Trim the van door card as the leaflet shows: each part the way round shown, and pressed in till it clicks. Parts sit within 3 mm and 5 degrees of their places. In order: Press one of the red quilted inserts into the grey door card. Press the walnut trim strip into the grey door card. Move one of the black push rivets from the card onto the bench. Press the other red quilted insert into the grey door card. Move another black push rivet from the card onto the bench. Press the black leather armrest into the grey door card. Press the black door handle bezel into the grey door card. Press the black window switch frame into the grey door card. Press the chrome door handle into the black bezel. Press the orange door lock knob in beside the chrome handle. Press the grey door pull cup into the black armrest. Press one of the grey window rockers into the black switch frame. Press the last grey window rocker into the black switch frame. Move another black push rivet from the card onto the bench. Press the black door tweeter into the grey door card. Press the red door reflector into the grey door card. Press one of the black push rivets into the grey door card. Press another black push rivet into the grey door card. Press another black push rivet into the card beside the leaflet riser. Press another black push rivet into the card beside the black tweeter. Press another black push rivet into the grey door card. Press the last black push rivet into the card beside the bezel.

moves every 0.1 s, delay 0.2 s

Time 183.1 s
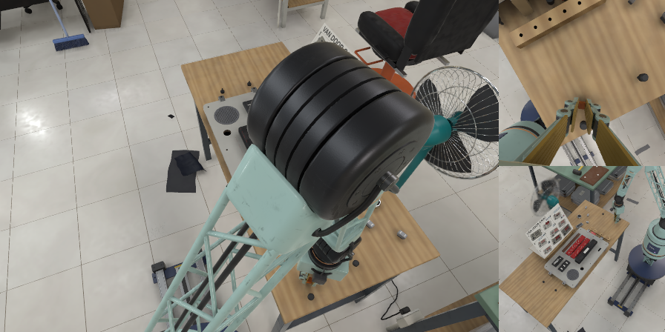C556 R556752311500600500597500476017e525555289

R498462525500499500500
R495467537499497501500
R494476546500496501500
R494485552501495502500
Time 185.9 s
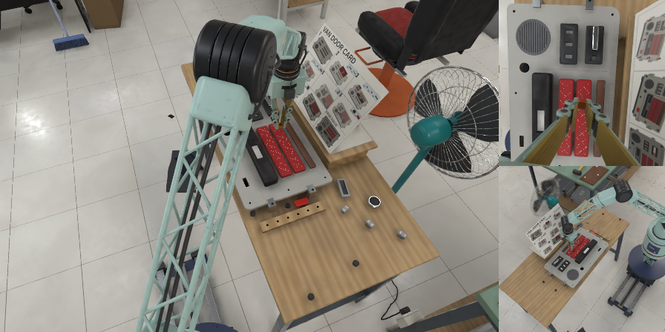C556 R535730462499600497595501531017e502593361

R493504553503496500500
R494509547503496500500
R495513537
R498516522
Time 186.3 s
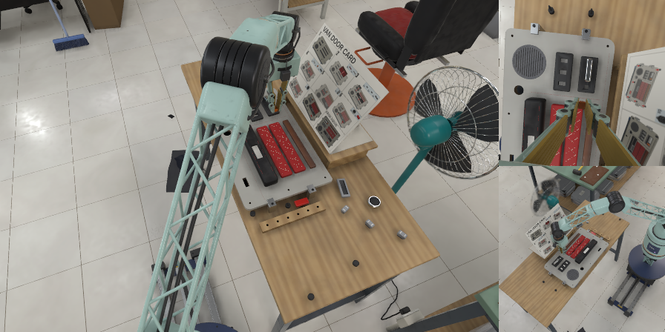C556 R532731480499600498593501536017e501610375

R499517509
R500511502
hold
hold
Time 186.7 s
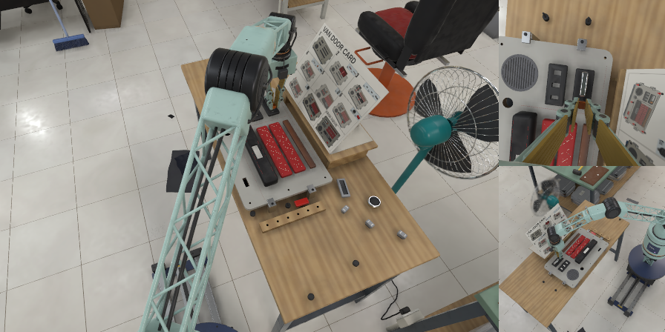C556 R531738486499600499593501537017e501617379

R500500500500499500500
hold
R499501500
R499502499
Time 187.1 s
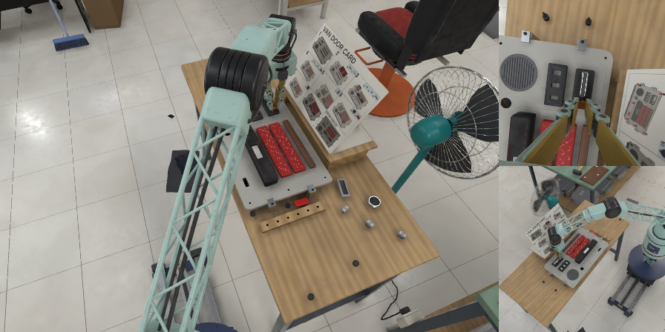C556 R531737486500600500593500538017e501616378

R499504499
R499505500500499499500
R499505500
R500505500
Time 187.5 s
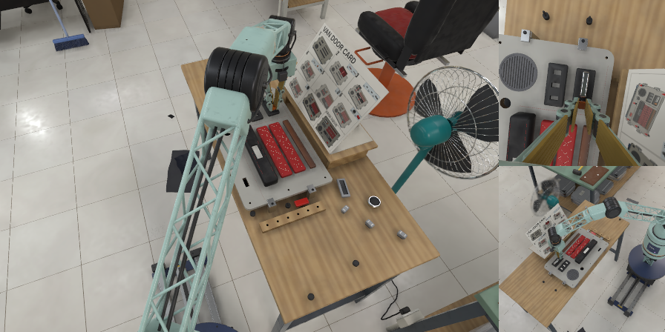C556 R531739486500600500592500538017e500617379

R500505500
R500506500
R500504500
hold
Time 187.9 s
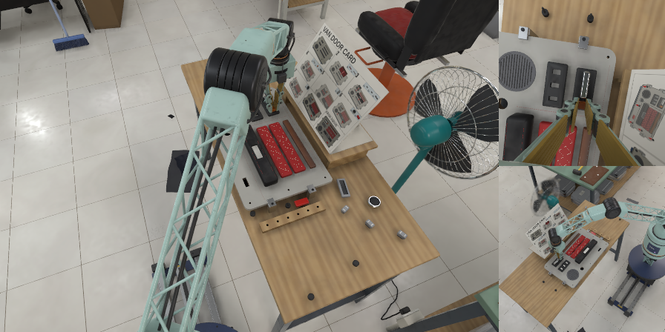C556 R531741486500600500592500538017e500617379

hold
R500500500
hold
hold
hold
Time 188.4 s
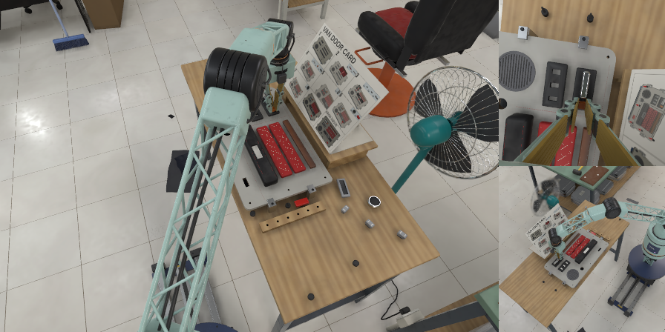C556 R531741486501600500592499538017e500617379

R500500500500500500514
R500500500500500500513
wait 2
R500496500
R501486499
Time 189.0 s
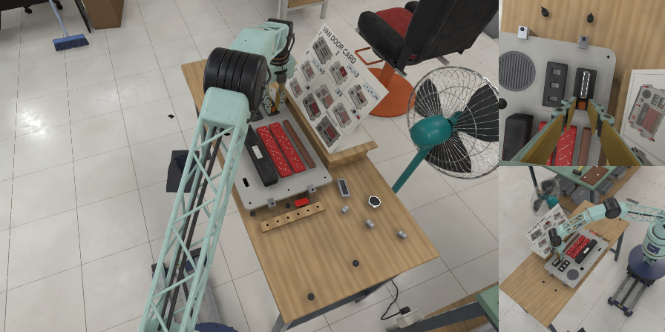C556 R531741486501600500592499538030e500617379

R504478492500501501523
R510477475
R516483460499502500500
R519490453500503500500
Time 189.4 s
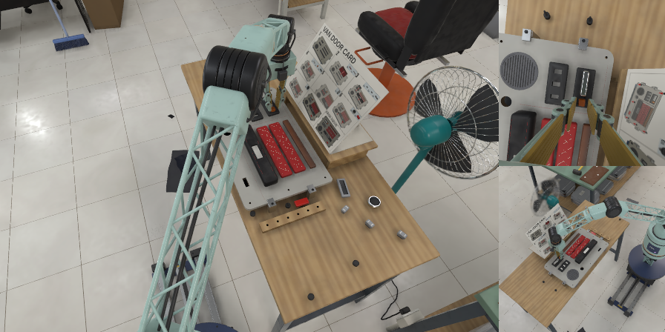C556 R533734481500600500593500538031e501610374

R520497451499503501500
R520499450499503501500
R520499451498504500500
R520498450498504500500
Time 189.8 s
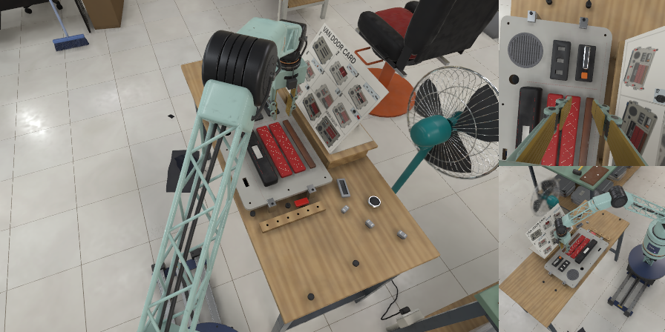C556 R541731463500600501594500534053e505594360

R521500451498504500500
R523499451498504500500
R524500453498504500500
R525500453498504500500
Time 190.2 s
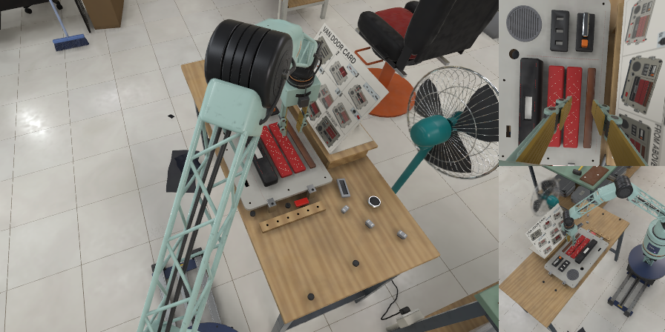C556 R550731441500600502596499528053e509582347

R526500453498504500500
R528499455498504500500
R531499457498503500500
R534500458498503500500
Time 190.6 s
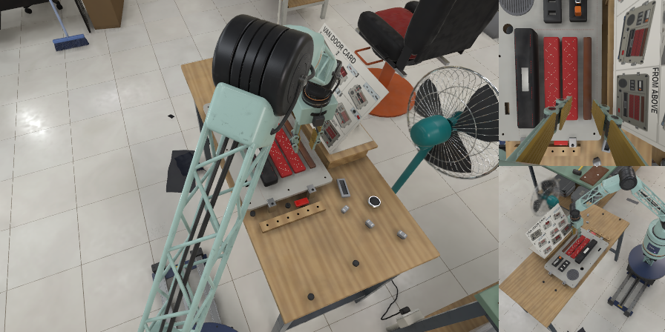C556 R561731421500600502597500522053e515575335

R536500461498504500500
R539500465498504499500
R543501470498503499500
R547505476498503499500
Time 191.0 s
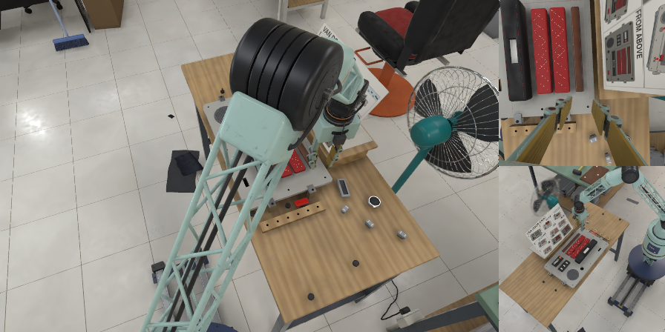C556 R576731403499600501599501517053e523573326

R543512483498503499500
R530523489
R518528494
R508525498
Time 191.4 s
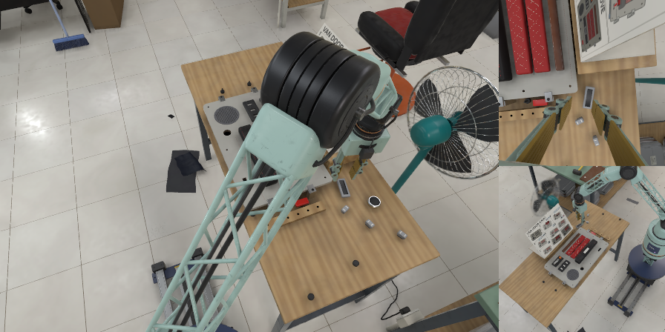C556 R594734394499600500599501513053e535578325

R502517500
hold
R499502500
hold
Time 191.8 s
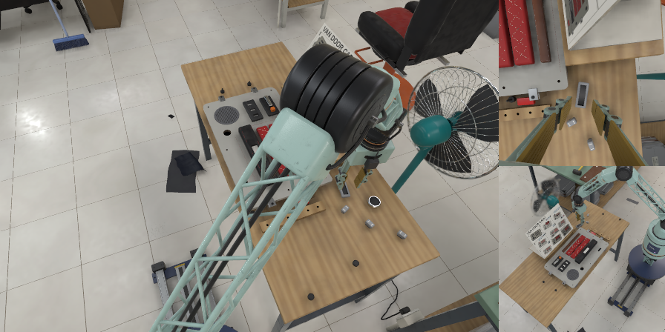C556 R597744393499600499599501513053e538582327

hold
R500509500
R499518499
R499521499
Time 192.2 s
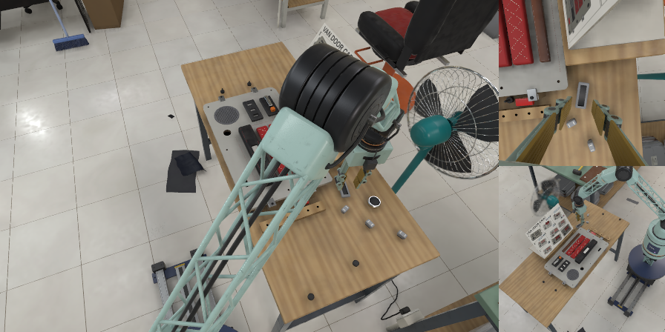C556 R597745393500600500599500513053e538582328

R499516499
R500511500
R500508500
R500504500
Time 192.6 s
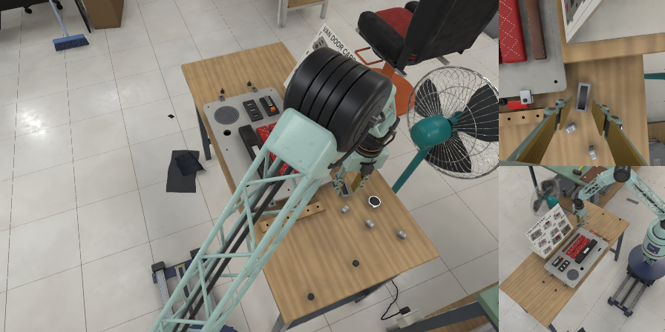C556 R597752392500600499599500513053e540585330

R500502500
hold
R500500500500501500467
hold
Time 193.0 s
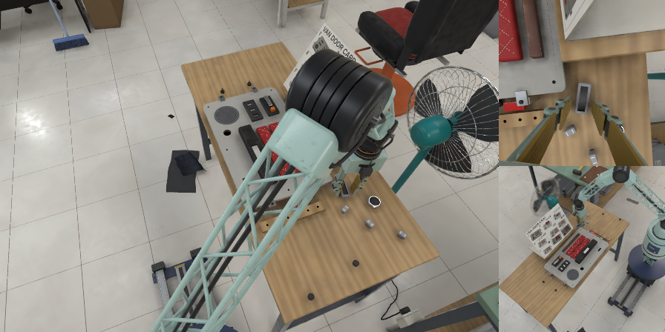C556 R597754392500600499599500513053e541586331

hold
hold
hold
hold
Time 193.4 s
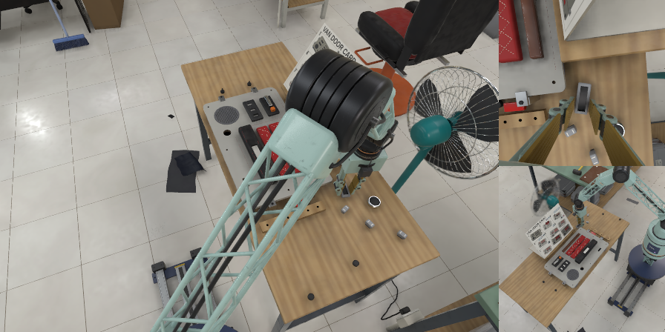C556 R597754392500600499599500512032e541586331

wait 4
R500488500
R500474500
R496460501
R490455504500499500500
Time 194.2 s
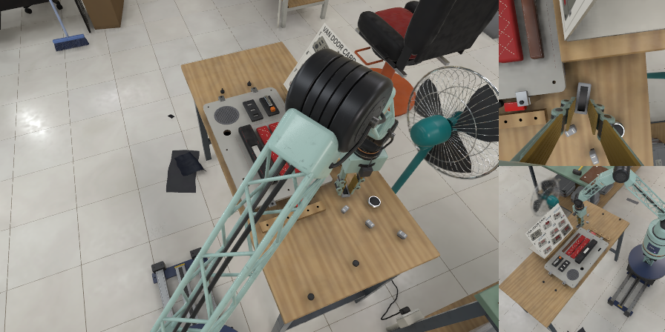C556 R597750392500600500599500512032e539583329

R478457508
R468466513499497501500
R459476516499496501500
R454484518499496501500
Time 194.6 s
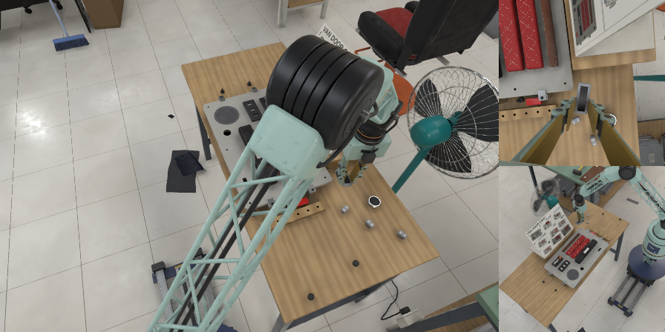C556 R590732395501600501599499513032e528573324

R451490518499495501500
R452494519500495502500
R451497519500495502500
R451499519500495502500
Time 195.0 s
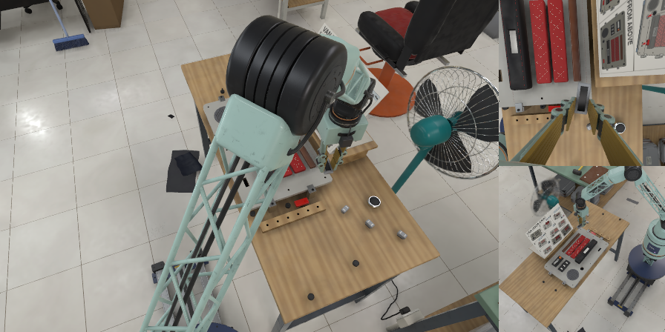C556 R570725402502600499598498520032e515568325

R451500519500495502500
R451500518500494502500
R451500519501495502500
R450500519501495502500
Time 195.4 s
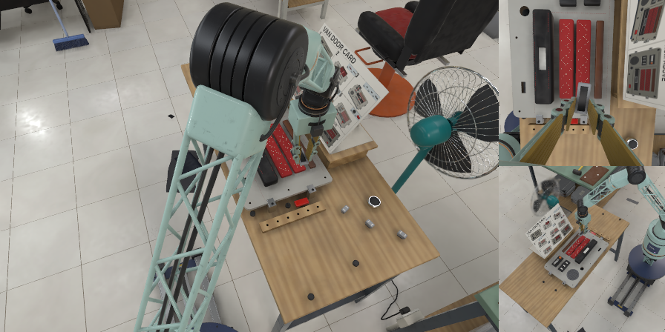C556 R549725410502600499596499528032e504567329

R451500519500495502500
R453502518500496501500
R459507516501497501500
R467512513501498502500
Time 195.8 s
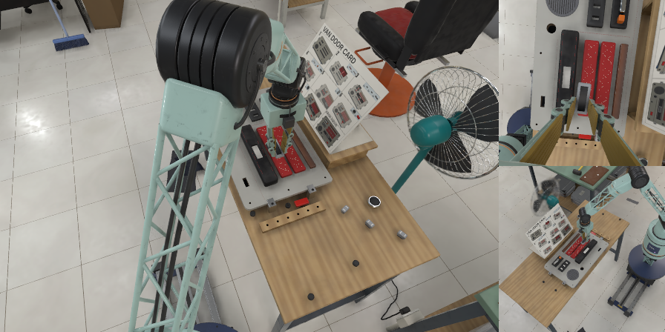C556 R528725418501600499594499535032e493566333

R482515507
R494515502
R500510500
hold
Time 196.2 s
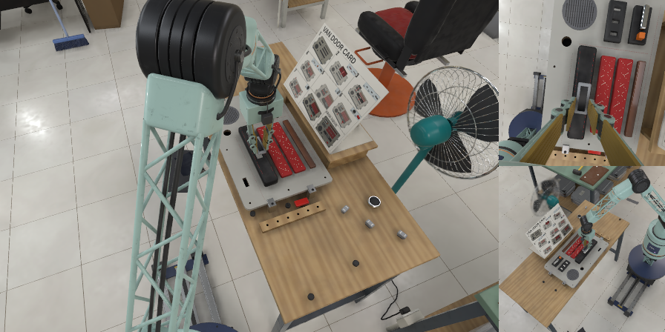C556 R516730423501600499593499537032e490569338

hold
hold
R500500500500499500500
R499502500
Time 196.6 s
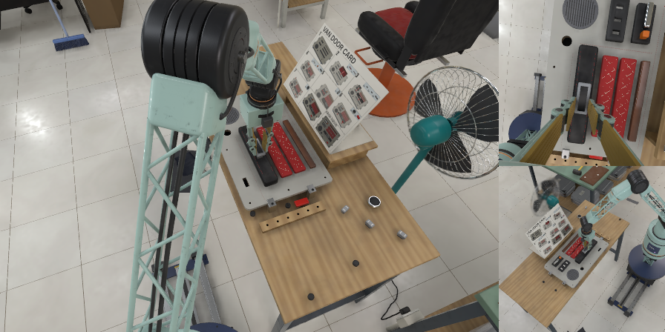C556 R516731423500600500593500537032e490569338

R499503500
R500505500
R500505500
R500505500
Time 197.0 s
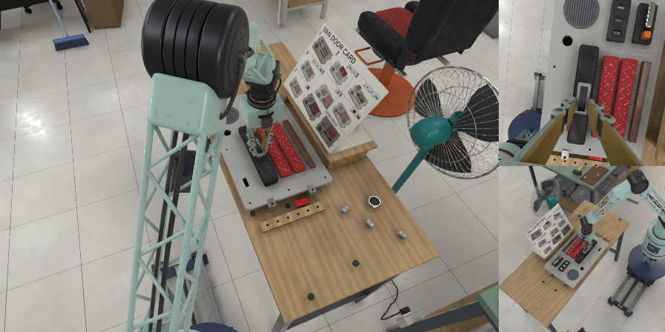C556 R516732423500600499593500538032e490569339

R500505500
R500506500
R500505500
R500503500
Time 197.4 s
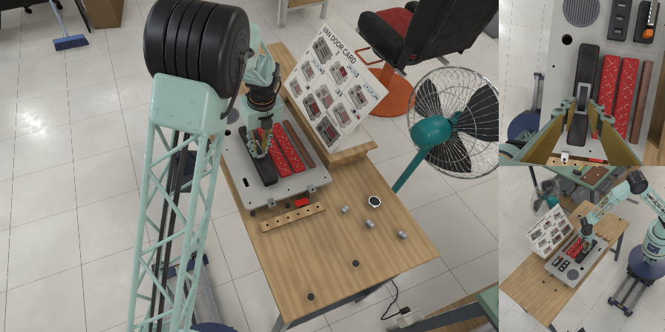C556 R516735422500600499593500538032e491570340

hold
hold
R500500500
hold
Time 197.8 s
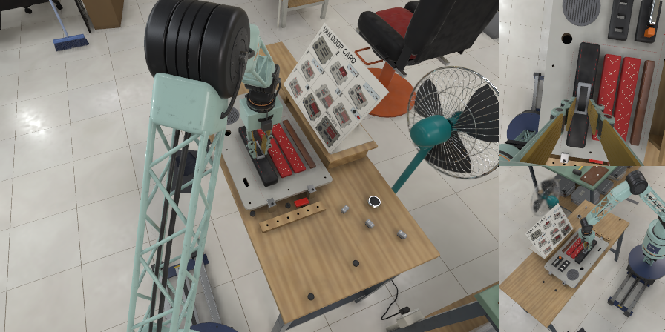C556 R516735422500600499593500538032e491570340

hold
hold
R500500500500500500515
R500500500500500500513
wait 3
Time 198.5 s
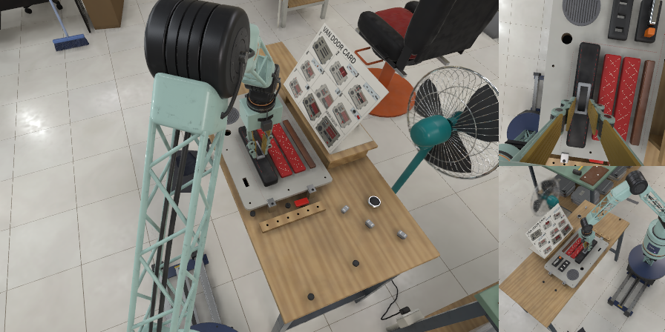C556 R516735422500600499593500538042e491570340

hold
R501496500
R502486499
R509479495500502500492
R523480485500507500500
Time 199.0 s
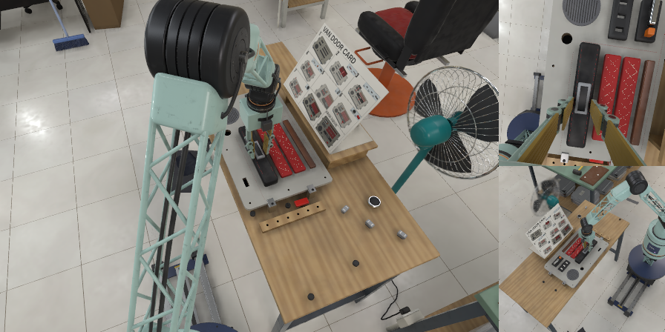C556 R516734422500600499593500538045e490569338

R536487477500513500500
R541492474500516500500
R541497474499517500500
R540501475499518500500
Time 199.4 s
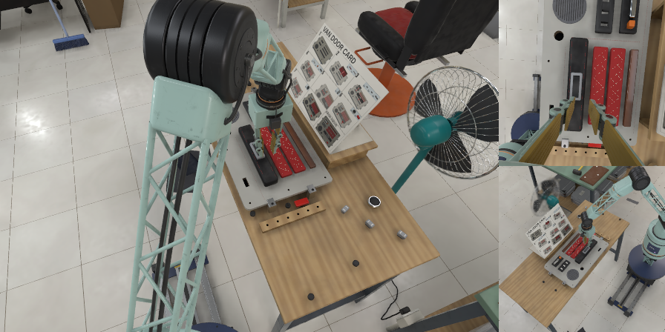C556 R527726415500600500597500525037e496565330

R537500476499518499500
R536500477499518499500
R535500478499517499500
R535500478499517499500
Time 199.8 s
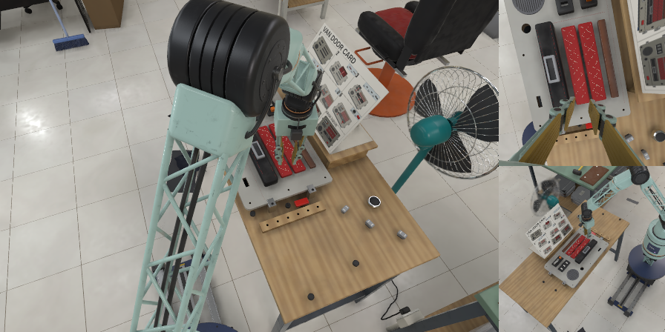C556 R544726404499600500600501498037e505564324

R534500478499518498500
R535500478499518498500
R535500478499517499500
R536501477499517499500
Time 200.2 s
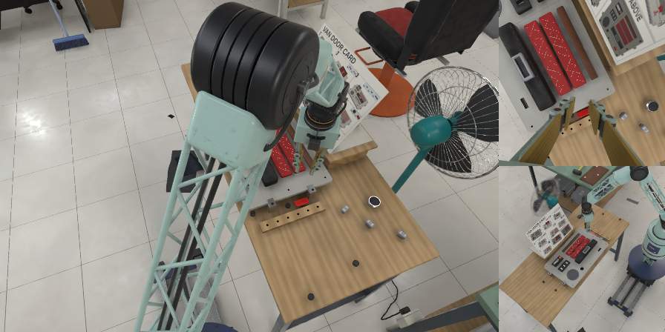C556 R560726395499600500596501471037e513564319

R537502476499518499500
R539504476499518499500
R540509475499517498500
R539516475499516498500
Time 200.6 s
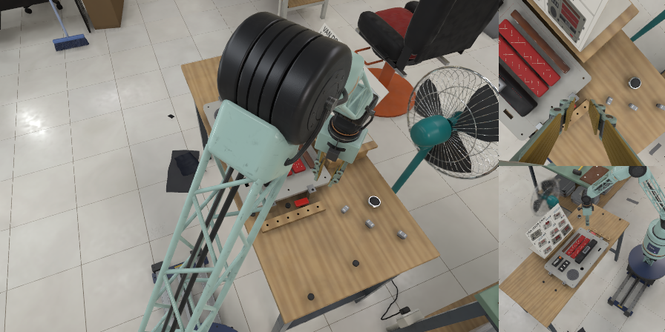C556 R576726385499600500584501446037e522565315

R534522478499513499500
R525528484499508499500
R514529490
R505524496500501498500
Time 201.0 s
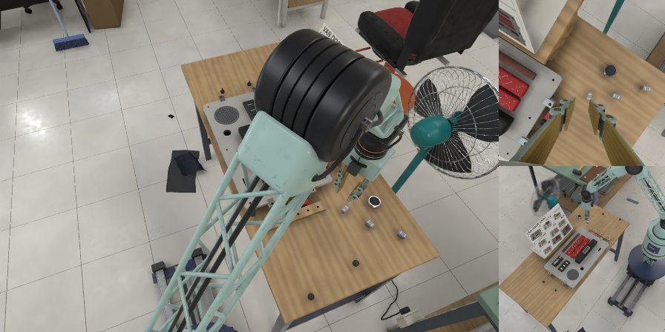C556 R592734375498600500570501429037e533570314

R501516499
hold
hold
R499499500
